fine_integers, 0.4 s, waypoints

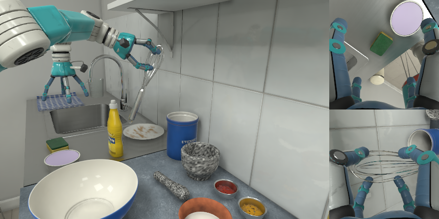R 668 -176 382, 85 -26 -46, -12 75 -65, 58, tips 0 -39 123, 37 0 123, 0 33 123, -36 0 122. L 418 34 240, 0 0 -100, 0 -100 0, 126, tips 0 73 123, 73 0 123, 0 -73 123, -73 0 123. Camera 326 -843 440, 49 82 -30, 86 -51 1
66802,-17633,38163,-5522,20426,-6850,5841,0,-3880,12250,3704,0,12283,0,3301,12269,-3580,0,12232,41754,3413,23977,-31412,2,24,12610,0,7273,12311,7278,0,12309,0,-7278,12309,-7280,0,12308

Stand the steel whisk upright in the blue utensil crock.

73389,-17444,41430,-4173,18038,-7926,4349,0,-918,11196,-396,300,10183,100,-698,9972,220,300,10432,41760,3431,23971,-31416,2,11,12610,0,7273,12311,7278,0,12309,0,-7278,12309,-7280,0,12308
